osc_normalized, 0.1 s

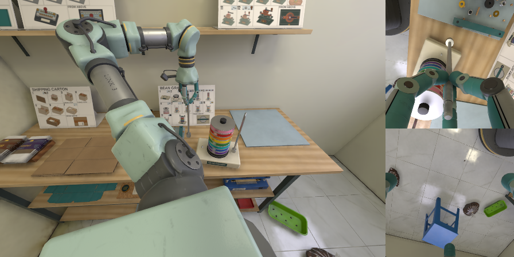R 281 -518 321, 0 0 -100, 42 91 0, 140, tips 0 -79 146, 67 39 146, -68 39 147. L 170 591 358, 0 1 -100, -49 87 1, 4, tips 0 8 146, 9 -5 146, -10 -6 146. Base. Head 74 41. Camera 46 81 646, 21 73 -66, 96 -28 0

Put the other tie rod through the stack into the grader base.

[0.000, 0.000, 0.000, 0.000, 0.000, 0.000, -0.96, 0.000, 0.000, 0.000, 0.000, 0.000, 0.000, 0.000, 0.000, 0.000, 0.059, -0.023, -0.033, 0.009, 0.000, 0.187, 0.97, 0.000, 0.000, 0.000, 0.000, 0.000, 0.000, 0.000, 0.000, 0.000, 0.000, 0.000, 0.000, 0.000, 0.000]
